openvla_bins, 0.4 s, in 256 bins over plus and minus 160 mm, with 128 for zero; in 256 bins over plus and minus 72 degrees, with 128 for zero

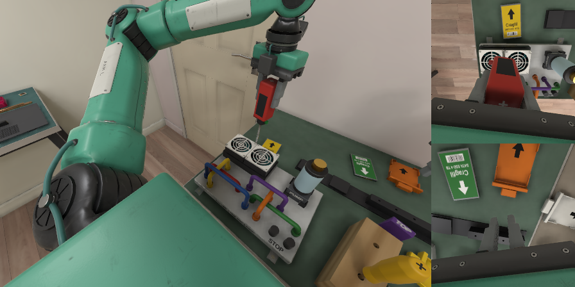R 580 78 424, 0 70 71, 94 24 -24, 16. L 138 -120 424, 0 70 72, 61 57 -55, 42. Base. Camera 473, 0 -70 -71

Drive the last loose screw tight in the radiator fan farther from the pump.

128 128 128 128 128 128 36 129 128 128 128 128 128 51 128 128 128
